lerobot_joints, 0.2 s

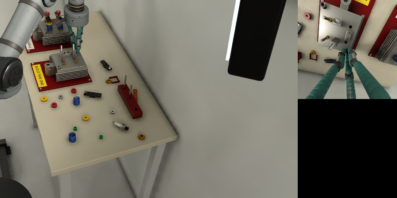R joints 14 -60 51 66 -21 74 -35, 539 299 942, 0 0 -100, -86 51 0, 10. Torso joints 779. Base. Camera 224 -830 1808, 40 59 -70, 89 -42 15
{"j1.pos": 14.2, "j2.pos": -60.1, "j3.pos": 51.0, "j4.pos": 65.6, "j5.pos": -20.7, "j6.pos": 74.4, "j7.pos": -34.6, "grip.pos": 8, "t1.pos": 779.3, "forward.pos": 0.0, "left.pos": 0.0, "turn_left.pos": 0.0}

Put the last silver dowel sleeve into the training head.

{"j1.pos": 14.0, "j2.pos": -60.0, "j3.pos": 51.5, "j4.pos": 65.4, "j5.pos": -20.7, "j6.pos": 74.1, "j7.pos": -34.3, "grip.pos": 0, "t1.pos": 779.1, "forward.pos": 0.0, "left.pos": -0.1, "turn_left.pos": 0.0}
